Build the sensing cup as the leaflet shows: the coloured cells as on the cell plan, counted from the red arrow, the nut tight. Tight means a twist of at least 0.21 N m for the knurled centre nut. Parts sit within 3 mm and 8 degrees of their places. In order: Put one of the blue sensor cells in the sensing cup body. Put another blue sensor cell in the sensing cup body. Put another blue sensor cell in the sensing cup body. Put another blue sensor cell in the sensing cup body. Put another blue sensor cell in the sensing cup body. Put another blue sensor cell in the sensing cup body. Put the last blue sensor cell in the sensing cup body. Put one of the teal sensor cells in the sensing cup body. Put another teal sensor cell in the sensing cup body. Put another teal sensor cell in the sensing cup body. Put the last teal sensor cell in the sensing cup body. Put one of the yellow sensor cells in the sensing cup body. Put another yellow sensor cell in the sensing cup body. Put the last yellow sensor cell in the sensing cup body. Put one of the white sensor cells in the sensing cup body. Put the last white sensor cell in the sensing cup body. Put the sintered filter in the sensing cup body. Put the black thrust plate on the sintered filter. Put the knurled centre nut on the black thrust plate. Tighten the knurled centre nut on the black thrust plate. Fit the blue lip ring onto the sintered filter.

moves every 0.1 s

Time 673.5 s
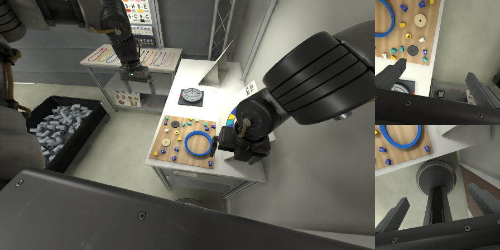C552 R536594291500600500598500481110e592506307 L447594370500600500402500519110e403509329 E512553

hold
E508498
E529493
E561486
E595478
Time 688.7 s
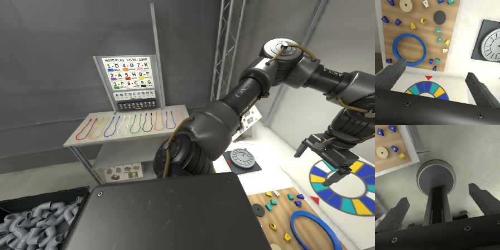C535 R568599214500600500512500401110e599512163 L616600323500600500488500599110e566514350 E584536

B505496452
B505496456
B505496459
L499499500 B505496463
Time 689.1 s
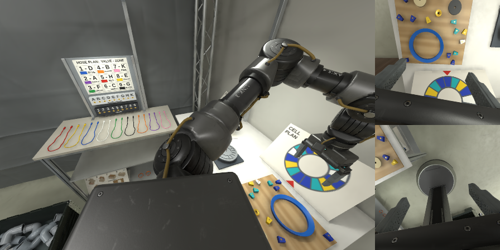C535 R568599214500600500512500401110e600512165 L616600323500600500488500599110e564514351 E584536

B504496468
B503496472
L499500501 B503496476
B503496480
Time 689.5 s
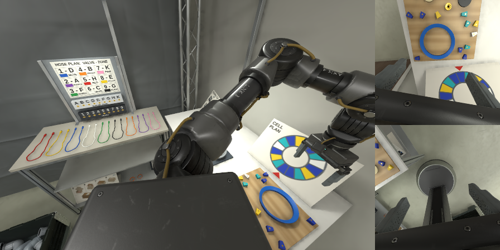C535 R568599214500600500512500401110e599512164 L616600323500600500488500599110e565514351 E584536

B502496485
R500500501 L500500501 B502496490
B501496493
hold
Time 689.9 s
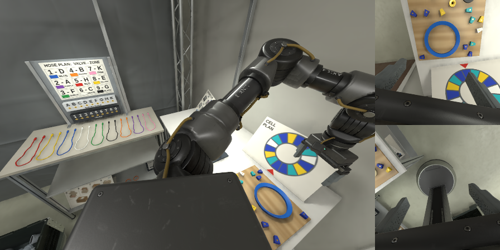C535 R568599214500600500512500401110e600512165 L616600323500600500488500599110e563514352 E584536

hold
hold
hold
hold
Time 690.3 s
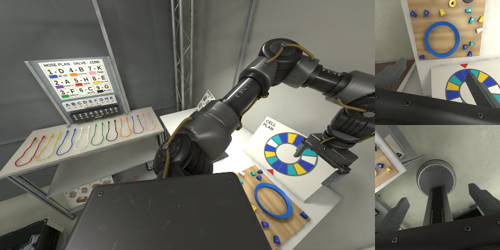C535 R568599214500600500512500401110e600512165 L616600323500600500488500599110e564514352 E584536

hold
hold
hold
B500500500 E492502
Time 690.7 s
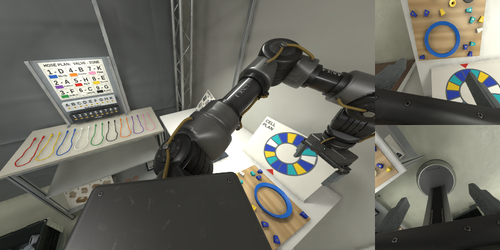C535 R568599214500600500512500401110e600512165 L616600323500600500488500599110e564514352 E584536

E471509
E446516
E433520
E441518
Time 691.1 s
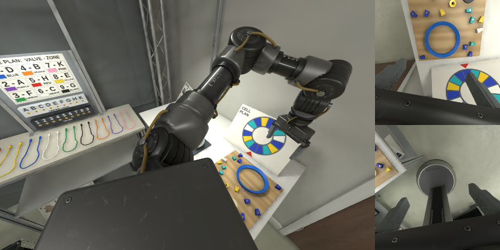C538 R569598226500600500528500404110e609511183 L599599341500600500472500596110e543513361 E574539

hold
hold
hold
hold
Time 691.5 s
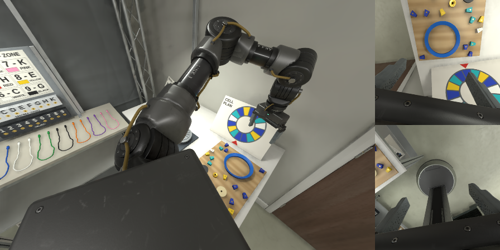C541 R569597235500600500540500408110e614510197 L584598353500600500460500592110e525513365 E567541

hold
hold
hold
L498501500500507500460
L496503499500515500460
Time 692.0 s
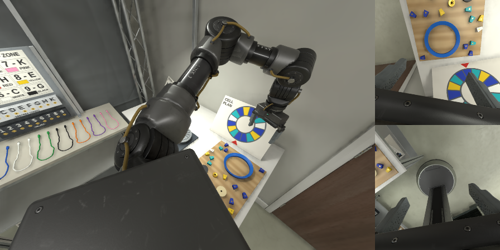C541 R569597235500600500540500408110e614510197 L583599353500600500465500594109e525513365 E567541

L493505499500527500460
L491507498500536500460
L490508498500541500460e494497502
L489508498500543500461e493496502
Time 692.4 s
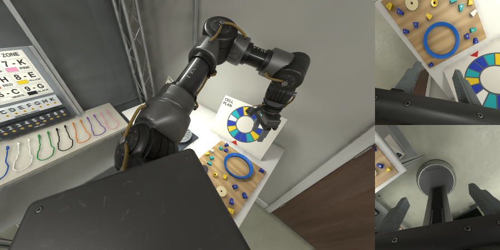C541 R569597235500600500540500408110e614510197 L580601352500600500511500599052e523513366 E567541

L489508498500543500500e494497502
L489508498500543500500e494501504
L490508497500543500500e494508507
L490508498500544500500
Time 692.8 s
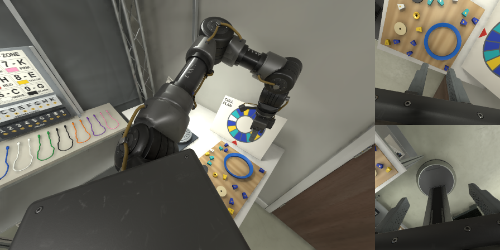C541 R569597235500600500540500408110e614510198 L576604351500600500564500577034e521513368 E567541

L490509498500543500500
L489510498500544500500
L489511497500544500500e495508507
L489513498500543500500e495511508
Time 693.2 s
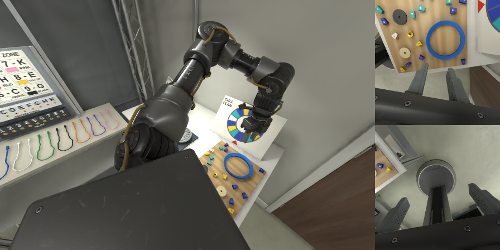C541 R569598235500600500540500408110e614510197 L572609351500600500596500528034e518515370 E567541

L489516498500543500500
L489520498500543500500
L489523498500544500500e498519508
L489526498500544500500e498522509
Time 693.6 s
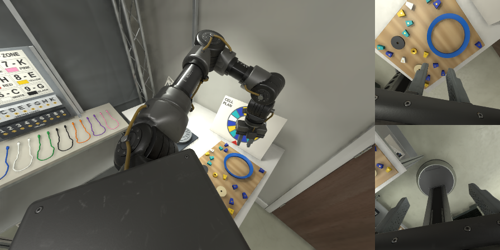C541 R569598235500600500540500408110e614510198 L567617350500600500596500471034e517521373 E567541

L490529498500543500500
L489533498500543500500e500527508
L490535498500541500500
L491534498500537500500
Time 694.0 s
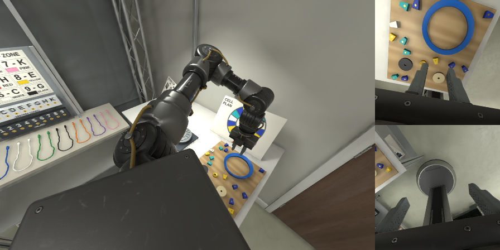C541 R569598235500600500540500408110e614510198 L564628349500600500570500429034e517531376 E567541

L494526499500528500500
L495518499500519500500e500515503
L498509499500510499500
hold
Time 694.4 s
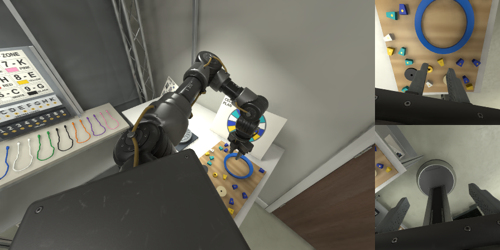C541 R569598235500600500540500408110e614510197 L562636349500600500546500411034e517536377 E567541

hold
hold
L502505493500502500500
L505511485500504500500
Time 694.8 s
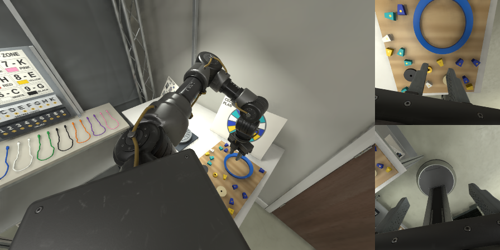C541 R569598235500600500540500408110e614510197 L562637347500600500545500411034e518537377 E567541

L509521473500508500500
L513528464500511500500
L515534457500514500500
L517535454500515500500
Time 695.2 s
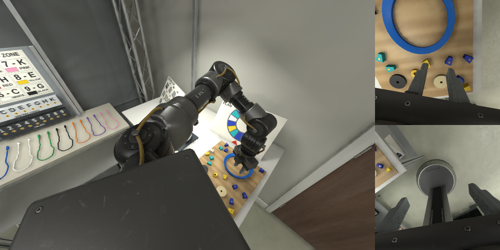C541 R569598235500600500540500408110e614510197 L567646336500600500533500406034e530543372 E567541

L517536453500515500500
L516536453500515500500e542527465
L514534459500513500500e535526468
L511530467500511499500e527522472
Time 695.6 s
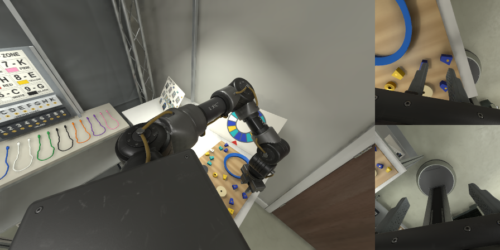C541 R569598235500600500540500408110e614510198 L574661317499600500512500401034e547554359 E567541

L507524480
L503517491500503499500
L500510498
hold
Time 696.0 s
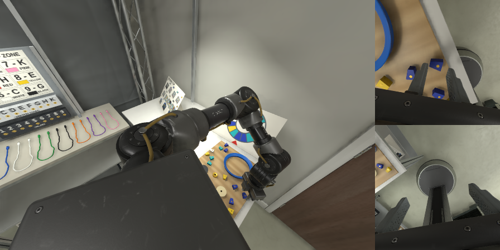C541 R569598235500600500540500408110e614510197 L575668313500600500508500400034e551560354 E567541

hold
hold
hold
hold
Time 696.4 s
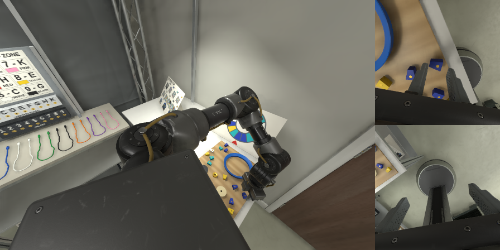C541 R569598235500600500540500408110e614510198 L575668313500600500508500400034e551560354 E567541

L500504502500502500500
L501509503499503501500
L500512503
L500512501
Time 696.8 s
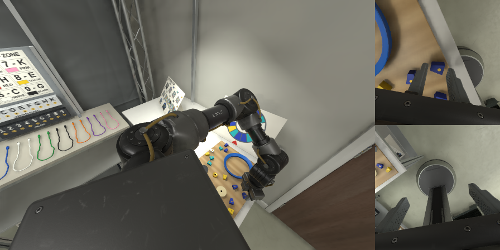C541 R569598235500600500540500408110e614510197 L575671314499600499506499400034e551562354 E567541

L500509500
L500506499500500499483
hold
hold
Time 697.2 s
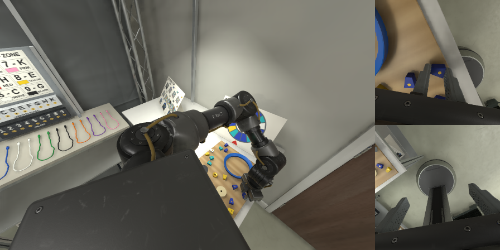C541 R569598235500600500540500408110e614510198 L575673314500600499505499400025e550564354 E567541

hold
L500499501
L500491500500500500493
L499481502
L490472512500497500500
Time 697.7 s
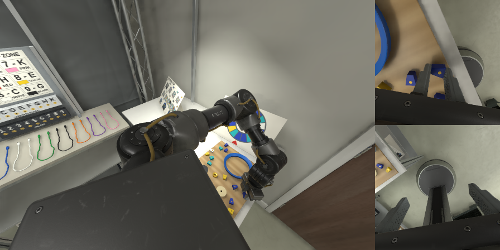C541 R569598235500600500540500408110e614510197 L575670314500600499505499400024e550562355 E567541

L479470525499494499500
L468478539498491499500
L461488547497490499500e440496548
L457495552497489499500
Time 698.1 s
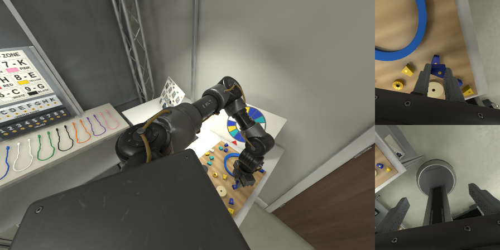C541 R569598235500600500540500408110e614510198 L565661327502600498516497401024e535556369 E567541

L456496552497489498500
L458495551498489498500
L458495550498489498500
L458496550497489499500e419503521
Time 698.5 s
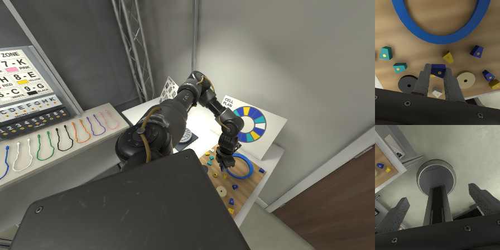C541 R569598235500600500540500408110e614510197 L548659346505600494530493405024e506555383 E567541

L458496551497488499500e420504514
L457496552497488499500e425501507
L458496552497489498500e432495502
L458495551497489499500
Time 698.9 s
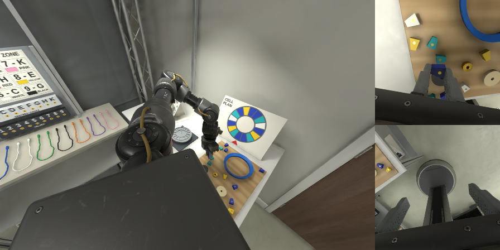C541 R569597235500600500540500408110e614510197 L533658363508599491542489410024e476555386 E567541

L459495550497489499500
L458495550497488499500
L457496551497489499500
L457496551497489500500
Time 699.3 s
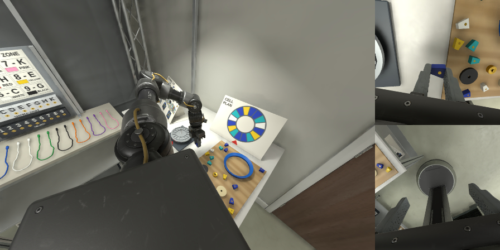C541 R569597235500600500540500408110e614509197 L515655385512599488557483419024e456555383 E567541

L458496551497489500500
L462496546497489500500
L468499539497491500500
L479504526
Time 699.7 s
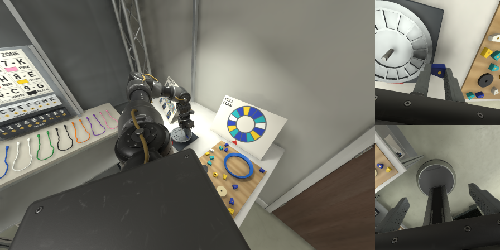C541 R569597235500600500540500408110e614509197 L500654403514598485567479429024e448555380 E567541

L489510514500497500500
L497509504
hold
hold
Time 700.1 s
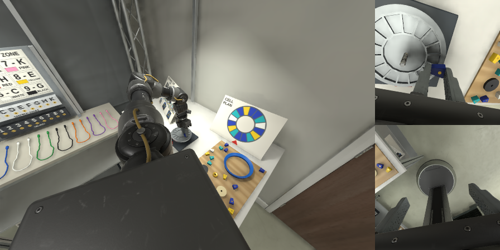C541 R569597235500600500540500408110e614509197 L497657407515598485569479431024e449555380 E567541

hold
hold
L502502503500501500500
L504504505
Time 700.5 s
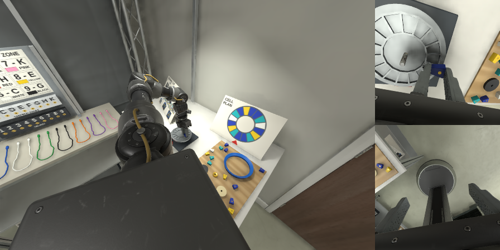C541 R569597235500600500540500408110e614509197 L497657407515598485569479430024e449556381 E567541

L504508505
L501510502
L500510500
L499508500
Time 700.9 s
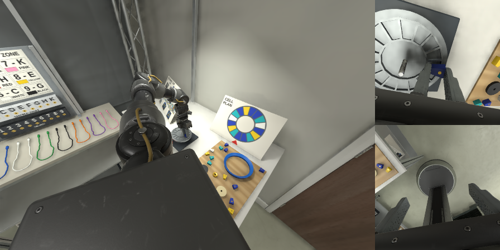C541 R569597235500600500540500408110e614509197 L498661408514598485568479430024e452556382 E567541

L498505502
L497503503501500501500
L497502503505500505500
L499503501509500508500
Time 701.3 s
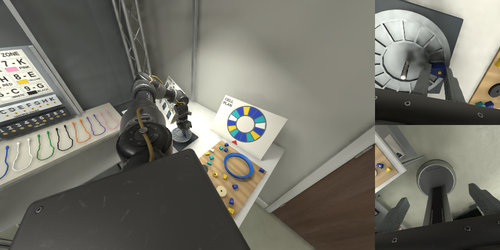C541 R569597235500600500540500408110e614509197 L497662409513598487569482430024e453556382 E567541

L500504499511500510500
L501504498510500510500
L501503499506500506500
hold
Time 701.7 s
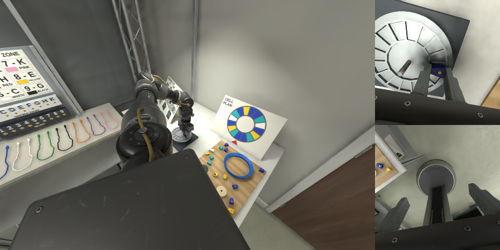C541 R569597235500600500540500408110e614509197 L497663409500600500570500428024e456556383 E567541

L500502499
hold
hold
L500500500500500500500
hold
